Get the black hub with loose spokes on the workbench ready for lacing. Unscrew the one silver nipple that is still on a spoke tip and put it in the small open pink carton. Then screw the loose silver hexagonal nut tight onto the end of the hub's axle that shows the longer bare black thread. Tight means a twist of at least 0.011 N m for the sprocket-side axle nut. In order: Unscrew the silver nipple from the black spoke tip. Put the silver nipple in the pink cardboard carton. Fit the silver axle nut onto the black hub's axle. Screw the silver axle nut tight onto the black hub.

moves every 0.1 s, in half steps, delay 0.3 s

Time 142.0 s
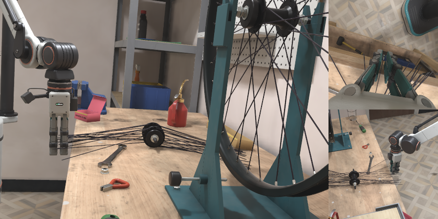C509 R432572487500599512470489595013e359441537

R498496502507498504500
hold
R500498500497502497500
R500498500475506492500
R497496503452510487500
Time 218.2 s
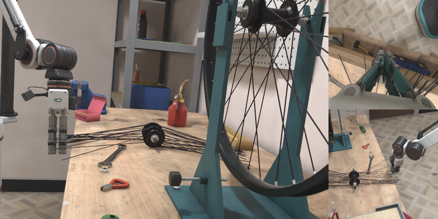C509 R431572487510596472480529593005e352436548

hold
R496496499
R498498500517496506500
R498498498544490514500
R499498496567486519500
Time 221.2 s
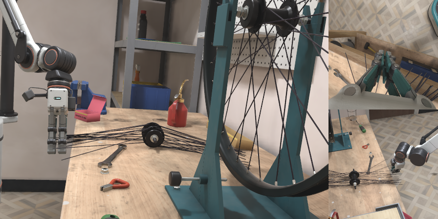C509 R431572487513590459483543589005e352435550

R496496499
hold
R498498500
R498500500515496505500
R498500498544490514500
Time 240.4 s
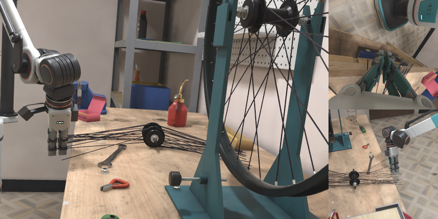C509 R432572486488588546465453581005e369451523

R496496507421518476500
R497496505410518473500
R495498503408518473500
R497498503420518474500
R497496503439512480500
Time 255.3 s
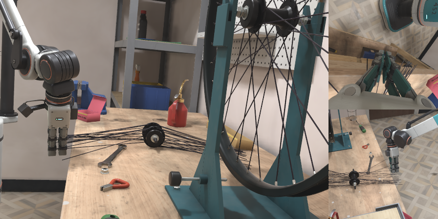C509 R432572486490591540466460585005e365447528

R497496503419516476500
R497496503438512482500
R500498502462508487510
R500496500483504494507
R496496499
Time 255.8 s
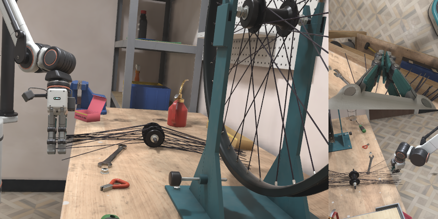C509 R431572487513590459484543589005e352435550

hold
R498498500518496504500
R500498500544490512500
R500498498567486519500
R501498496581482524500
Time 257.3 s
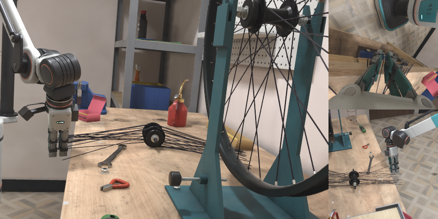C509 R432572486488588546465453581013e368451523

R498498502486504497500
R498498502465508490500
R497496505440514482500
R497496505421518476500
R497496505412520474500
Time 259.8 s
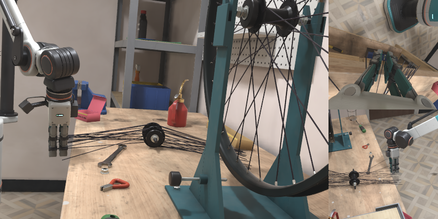C509 R432572486493594533467467588013e364446529

hold
hold
R498498500
R498498502486504497500
R498498502463508490500
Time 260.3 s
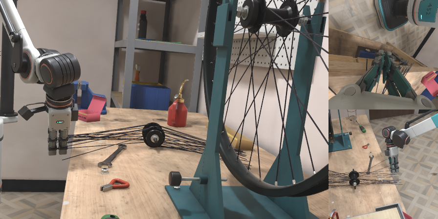C509 R432572486488588546465452581005e368451523

R497496505440512482500
R497496505421518476500
R497498505412520474500
R495498505408520473500
R497496503419516476500
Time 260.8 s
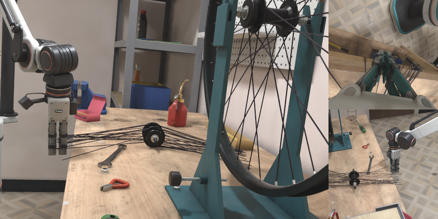C509 R431572486499599516469484594005e361443533

R499496504439512480500
R500498502462508487510
R498496502483504494507
hold
hold
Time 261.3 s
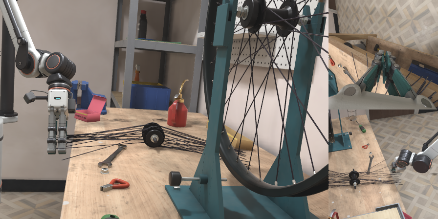C509 R431572487515585449487552584005e353436551

hold
R498498500
R498500498515496505500
R500500498544490514500
R498498498567486519500
R499496496581482522500
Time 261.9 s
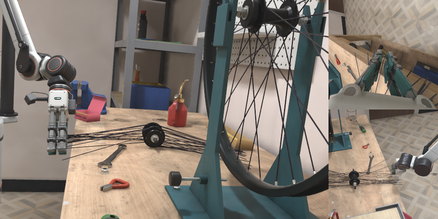C509 R431571487516580443490559580013e355436552

R501496496587480524500
R501496496589480524500
R501496496577482522500
R498498498556486515500
R498498502535492510500
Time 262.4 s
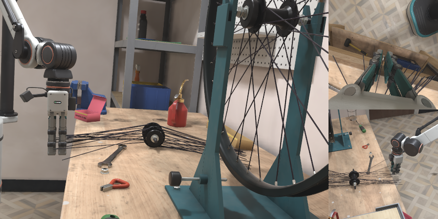C509 R431572487503600503472498596013e356439540

R498496502
hold
hold
hold
R500500500500500500487
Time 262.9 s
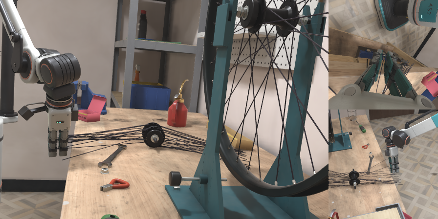C509 R432572486488588546465453581013e368451523

hold
hold
hold
R498496502488502497500
R498496502465508490500
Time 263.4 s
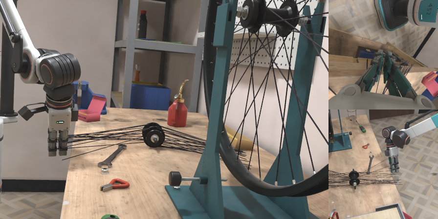C509 R432572486488588546466453581005e368451523

R495498503442514483500
R495496505421516476500
R495496505410518473500
R497498505408520473500
R497498503419518476500
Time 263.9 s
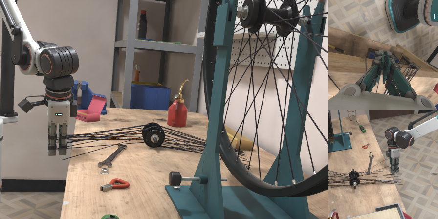C509 R432572486494595530467469589005e362443533

R500496502439512480500
R500496502462508487510
R498498502485504495507
R498498500496500499500
hold
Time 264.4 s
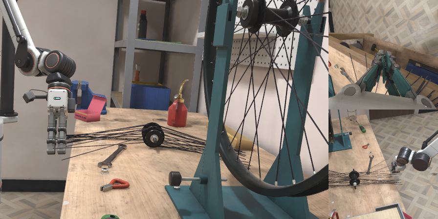C509 R431572487515585450487552584005e353436551

R498498500516496504500
R498498500544490512500
R498498498567486519500
R501496496581482524500
R501496494588480526500
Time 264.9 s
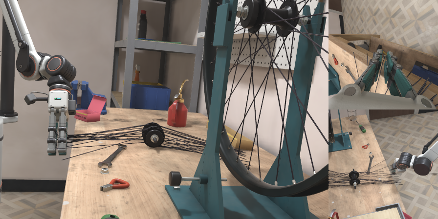C509 R431572487516584447488555583013e354436551

R501498496589480524500
R501498496577482522500
R498496498558486517500
R496496499535492510487
hold
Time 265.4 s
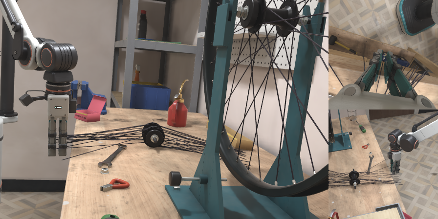C509 R432572487497598520468480593013e361442534

hold
R500498502
hold
hold
R500498500488504497500
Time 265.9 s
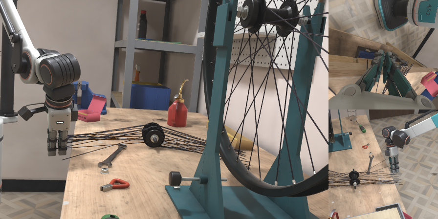C509 R431572486487588546465452581005e368451523

R500498502465508490500
R497496505440514482500
R496496507421518476500
R497498505412518474500
R497498505408518473500
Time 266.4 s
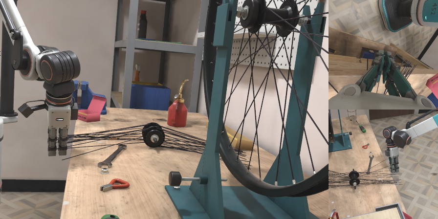C509 R432572486491593536467463587005e365447527

R497498503420518474500
R497498503439512480500
R498498502462508487510
R498496502483504494507
hold
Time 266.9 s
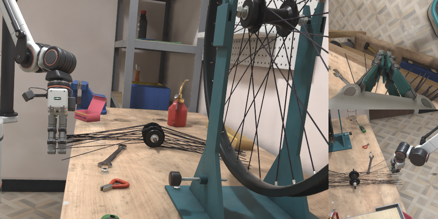C509 R431572487513590459484543589005e352435550

hold
hold
hold
R498498498517496506500
R500500498544490514500
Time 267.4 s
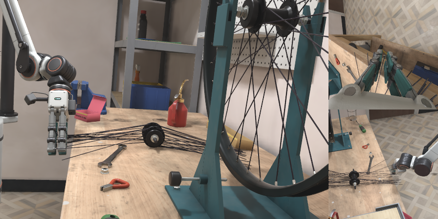C509 R431572487516581443490559580013e355436552

R500498498567486519500
R499496496581482522500
R501496496587480524500
R501498496589480524500
R499498496577482522500
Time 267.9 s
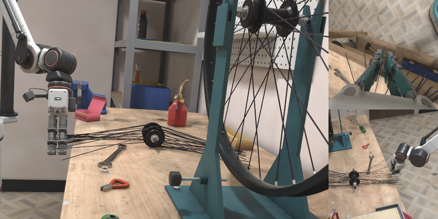C509 R431572487510595470480531593013e352436548

R499496496556488517500
R498496500535492510487
hold
hold
hold
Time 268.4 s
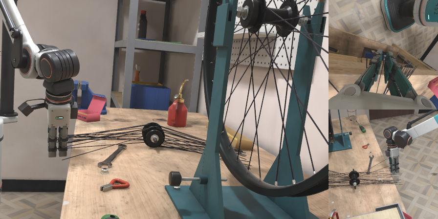C509 R432572486490591541466458584013e367449525

hold
hold
R498498502488504497500
R497498503465508490500
R497496505440514482500
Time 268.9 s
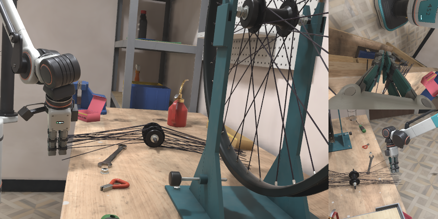C509 R431572486488588546465452581005e369451523

R497496505421518476500
R497498505410518473500
R497498505408520473500
R497496503419518476500
R497496503439512480500
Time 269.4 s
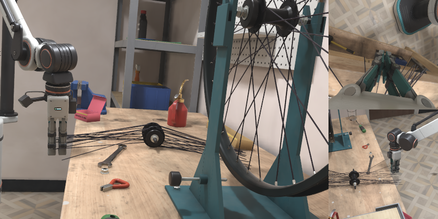C509 R431572486498599517470484594005e357440538

R498498502462508487510
R498498502483504494507
hold
hold
hold
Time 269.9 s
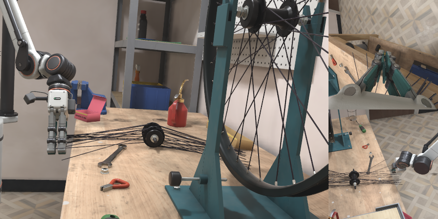C509 R431572487516582445489557581005e355436551

R498496500
R498498498515496505500
R498498498544490514500
R500498498567486519500
R501496496581482522500
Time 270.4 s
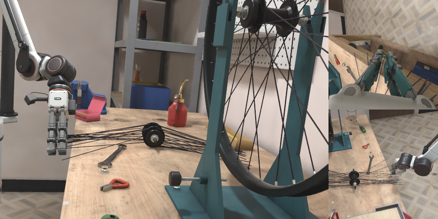C509 R431572487516582445489557581013e355436552

R501496496589480524500
R501498496589480524500
R499498496577482522500
R498496498556486515500
R498496500533492509500
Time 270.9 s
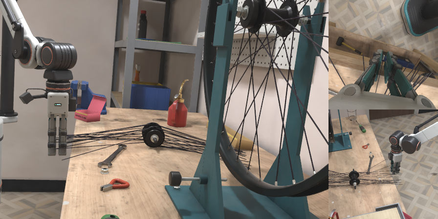C509 R431572487502600504472497596013e357439540

R498498502515498505500
hold
R500498500500500500500
R500498500
R498498502500500500487
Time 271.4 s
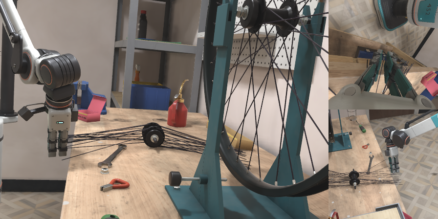C509 R431572486487587547466452581013e369451523

R498498502
hold
hold
hold
hold
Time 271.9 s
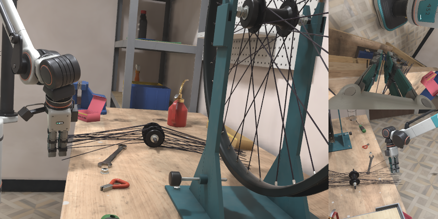C509 R431572486487587547466452581007e369451523

R498496502487502495500
R498496502462508487500
R497494505438514482500
R497494505421516476500
R497496505410518473500
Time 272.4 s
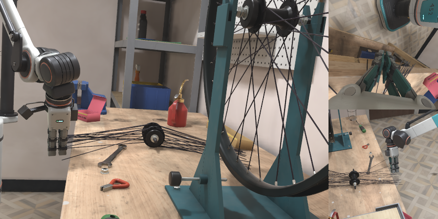C509 R431572486490591540466459585005e368450524

R495498505408520473500
R497496503420518474500
R500496502439512480500
R500498502462508487510
R498498502483504494507
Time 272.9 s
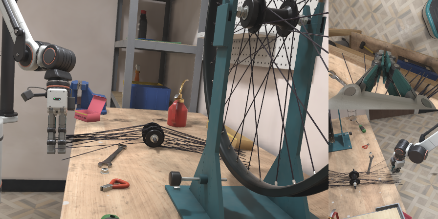C509 R431572487512593465481537591005e352436548

hold
hold
R498498500515496505500
R498498498542490514500
R499498496567486519500
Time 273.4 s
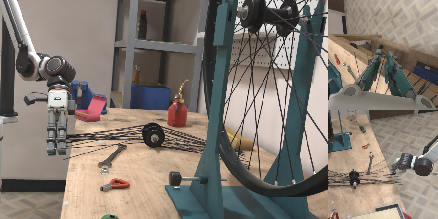C509 R431572487517580443490559580014e355436552

R499496496583482525500
R501496496588480526500
R501498496589480524500
R501498496577482522500
R498496498556486517500
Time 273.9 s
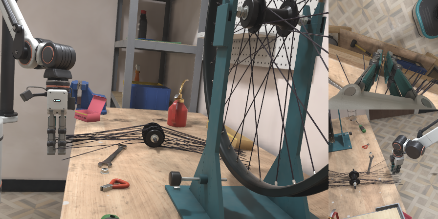C509 R431572487505600494473507596013e353437545

R498496502533492509487
R498498502516498504500
R498498500504500501500
hold
hold
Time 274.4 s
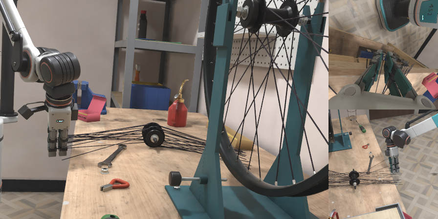C509 R431572486488588545465454581012e368450524

hold
R498498502486502497500
R497498503463508490500
R497496505440514482500
R497496505421518476500
R497496505412520474500
